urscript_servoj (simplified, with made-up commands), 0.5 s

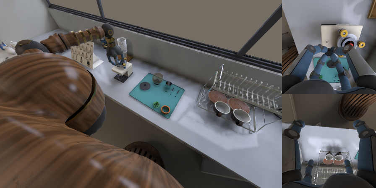R joints 102 97 -63 135 115 -104 -15, 365 -469 1304, 0 0 -100, 61 79 0, 195, tips 0 -110 179, 109 0 179, 0 109 179, -109 0 179. L joints 88 91 -94 100 89 -82 -120, 571 644 1093, 7 0 -100, 66 75 5, 19, tips 0 19 178, 20 0 178, 0 -19 178, -19 0 179. Torso joints 420. Base. Camera 92 42 1653, 47 33 -82, 57 -82 0
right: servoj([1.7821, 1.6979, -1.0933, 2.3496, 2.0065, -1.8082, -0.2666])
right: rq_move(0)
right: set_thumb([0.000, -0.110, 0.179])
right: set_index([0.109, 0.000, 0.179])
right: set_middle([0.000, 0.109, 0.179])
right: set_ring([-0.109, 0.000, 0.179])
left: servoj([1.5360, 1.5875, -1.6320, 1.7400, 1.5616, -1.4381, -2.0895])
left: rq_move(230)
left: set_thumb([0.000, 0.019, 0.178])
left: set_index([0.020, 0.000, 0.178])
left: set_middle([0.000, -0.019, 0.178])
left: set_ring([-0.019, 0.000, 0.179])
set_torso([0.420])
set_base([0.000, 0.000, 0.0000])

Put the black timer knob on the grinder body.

right: servoj([1.7818, 1.7016, -1.0871, 2.3460, 2.0134, -1.8110, -0.2670])
left: servoj([1.5477, 1.5578, -1.6759, 1.7140, 1.5238, -1.4005, -2.1180])
left: rq_move(249)
left: set_thumb([0.000, 0.009, 0.172])
left: set_index([0.004, 0.000, 0.169])
left: set_middle([0.000, -0.002, 0.169])
left: set_ring([-0.002, 0.000, 0.169])
set_torso([0.416])
set_base([0.000, 0.000, 0.0002])
